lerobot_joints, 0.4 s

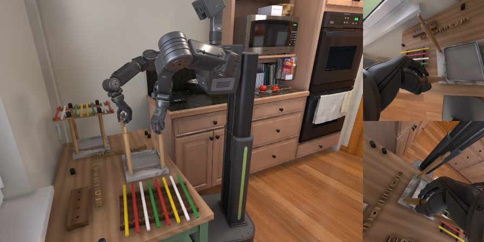R joints 93 -1 -122 51 126 -80 -139, 556 -10 237, 34 2 -94, -94 -4 -34, 16, tips 13 22 104, 20 50 105, 6 52 105, -9 34 54, -18 33 49. L joints 108 40 -133 134 66 -71 143, 367 160 237, -24 -24 -94, -66 -67 34, 16, tips 13 -25 104, 20 -53 106, 5 -53 105, -8 -34 52, -17 -33 47. Torso joints 838. Base. Camera 416 1066 614, -16 -92 -35, -98 17 -2
{"right_j1.pos": 93.0, "right_j2.pos": -1.3, "right_j3.pos": -122.1, "right_j4.pos": 51.3, "right_j5.pos": 125.7, "right_j6.pos": -80.0, "right_j7.pos": -139.1, "right_grip.pos": 20, "right_thumb_x.pos": 12.9, "right_thumb_y.pos": 22.0, "right_thumb_z.pos": 104.3, "right_index_x.pos": 20.1, "right_index_y.pos": 49.9, "right_index_z.pos": 105.1, "right_middle_x.pos": 5.5, "right_middle_y.pos": 51.8, "right_middle_z.pos": 105.3, "right_ring_x.pos": -8.5, "right_ring_y.pos": 33.8, "right_ring_z.pos": 53.7, "right_little_x.pos": -18.1, "right_little_y.pos": 33.0, "right_little_z.pos": 48.5, "left_j1.pos": 108.2, "left_j2.pos": 39.7, "left_j3.pos": -133.1, "left_j4.pos": 133.8, "left_j5.pos": 65.7, "left_j6.pos": -71.3, "left_j7.pos": 143.1, "left_grip.pos": 20, "left_thumb_x.pos": 12.9, "left_thumb_y.pos": -24.6, "left_thumb_z.pos": 104.4, "left_index_x.pos": 20.2, "left_index_y.pos": -52.6, "left_index_z.pos": 105.8, "left_middle_x.pos": 5.4, "left_middle_y.pos": -53.5, "left_middle_z.pos": 105.4, "left_ring_x.pos": -8.2, "left_ring_y.pos": -33.7, "left_ring_z.pos": 51.9, "left_little_x.pos": -17.3, "left_little_y.pos": -32.9, "left_little_z.pos": 47.0, "t1.pos": 838.1, "forward.pos": 0.0, "left.pos": 0.0, "turn_left.pos": 0.0}

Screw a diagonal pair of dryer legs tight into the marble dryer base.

{"right_j1.pos": 94.0, "right_j2.pos": 2.2, "right_j3.pos": -123.3, "right_j4.pos": 55.1, "right_j5.pos": 131.6, "right_j6.pos": -67.7, "right_j7.pos": -100.5, "right_grip.pos": 2, "right_thumb_x.pos": 13.6, "right_thumb_y.pos": 31.7, "right_thumb_z.pos": 102.0, "right_index_x.pos": 19.3, "right_index_y.pos": 46.7, "right_index_z.pos": 104.1, "right_middle_x.pos": 5.4, "right_middle_y.pos": 45.5, "right_middle_z.pos": 103.2, "right_ring_x.pos": -8.5, "right_ring_y.pos": 33.8, "right_ring_z.pos": 51.0, "right_little_x.pos": -17.4, "right_little_y.pos": 33.6, "right_little_z.pos": 46.2, "left_j1.pos": 106.5, "left_j2.pos": 46.1, "left_j3.pos": -132.4, "left_j4.pos": 134.6, "left_j5.pos": 56.6, "left_j6.pos": -62.4, "left_j7.pos": 100.6, "left_grip.pos": 1, "left_thumb_x.pos": 13.7, "left_thumb_y.pos": -35.1, "left_thumb_z.pos": 101.5, "left_index_x.pos": 19.4, "left_index_y.pos": -46.4, "left_index_z.pos": 104.1, "left_middle_x.pos": 5.3, "left_middle_y.pos": -47.7, "left_middle_z.pos": 103.4, "left_ring_x.pos": -8.1, "left_ring_y.pos": -33.7, "left_ring_z.pos": 49.0, "left_little_x.pos": -17.6, "left_little_y.pos": -33.4, "left_little_z.pos": 44.1, "t1.pos": 840.7, "forward.pos": 0.1, "left.pos": 0.0, "turn_left.pos": 0.0}
